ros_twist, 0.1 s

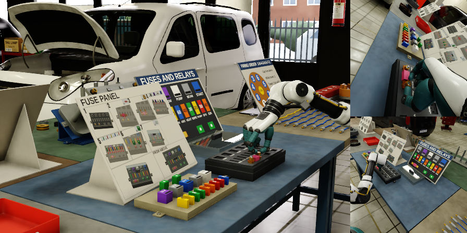R 537 -311 59, 13 6 -99, 88 45 14, 7, tips 17 31 107, 18 63 108, 6 44 72, -10 41 62, -22 40 56. Base. Camera 1089 1041 457, -21 -96 -19, -98 21 1

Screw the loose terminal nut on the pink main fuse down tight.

twist: {linear: {x: 0.006, y: 0.010, z: -0.004}, angular: {x: -0.03, y: 0.00, z: 1.70}}
gripper: {position: 0.007}
thumb: {thumb_x: 0.000, thumb_y: 0.000, thumb_z: 0.000}
index: {index_x: 0.000, index_y: 0.000, index_z: 0.000}
middle: {middle_x: 0.000, middle_y: 0.000, middle_z: 0.000}
ring: {ring_x: 0.000, ring_y: 0.000, ring_z: 0.000}
little: {little_x: 0.000, little_y: 0.000, little_z: 0.000}
cmd_vel: {linear: {x: 0.000, y: 0.000}, angular: {z: 0.00}}
